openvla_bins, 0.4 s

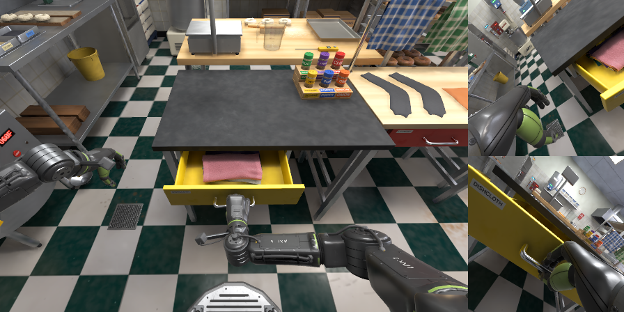R -3 184 729, 2 23 97, 0 -97 23, 0, tips 16 42 123, 24 49 124, 6 45 121, -10 43 56, -22 42 51. L -376 59 635, -1 64 77, 0 77 -64, 51, tips 15 -14 124, 23 -80 125, 6 -80 125, -10 -40 66, -22 -39 60. Base. Head 0 50. Camera 1410, 0 -64 -77

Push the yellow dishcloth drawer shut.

128 104 147 128 128 128 0 128 128 128 128 128 128 128 128 128 128 128 128 128 128 128 128 128 128 128 128 128 136 128 128 128 128 128 128 128 128 128 128 128 128 128 128 128 128 128 128 128 128
